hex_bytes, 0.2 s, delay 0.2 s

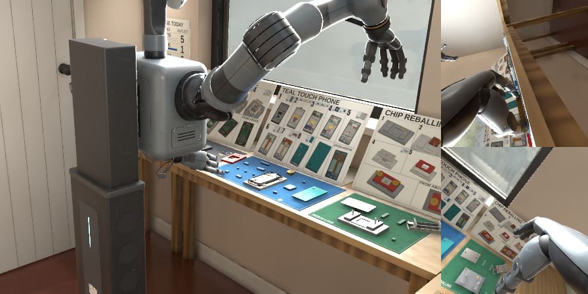R 421 230 1315, 0 100 1, 75 -1 66, 96, tips 17 -13 122, 29 106 123, 6 107 125, -18 107 121. L -1 650 1692, 68 42 60, -71 15 69, 33, tips 16 -12 124, 26 -78 125, 6 -44 67, -13 -42 59. Base. Camera 667, 1 32 95, 100 -3 0

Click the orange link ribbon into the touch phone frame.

80080080080080080000080080080080080080080080080080080080080C8087EB81F74C7FECFD800800800800800800800800800800800800800800800
